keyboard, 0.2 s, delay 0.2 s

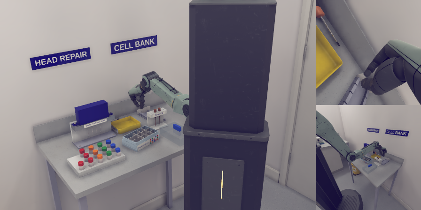R -129 740 1707, 13 93 35, -74 -14 66, 0, tips 19 43 148, 21 70 150, 8 52 90, -14 48 80. Base. Camera 821, -1 40 92, 100 4 0

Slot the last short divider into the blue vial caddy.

> d5 f9 w19 e6
